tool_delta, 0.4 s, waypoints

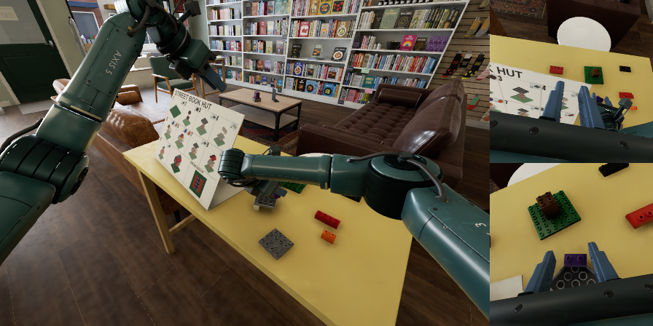R 95 394 464, 58 69 43, 60 0 -80, 49. L -69 109 524, 51 71 49, 68 1 -73, 22. Base. Camera 451, 0 55 84, 100 0 0

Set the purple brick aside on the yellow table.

R508501486487502512500 L500500500
